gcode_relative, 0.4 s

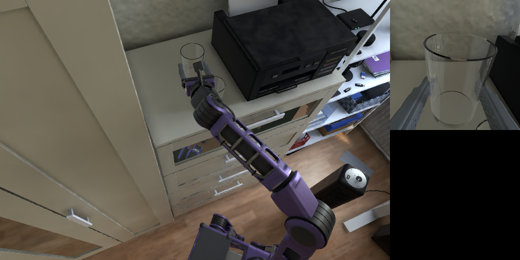R 494 -451 1385, 53 -79 -30, -83 -56 1, 64. Camera 272 78 1981, 18 -46 -87, -92 -39 2

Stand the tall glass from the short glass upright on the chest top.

G91 G1 X71.3 Y12.1 Z-42.0 A0.1 B-0.2 C4.0 S55.1
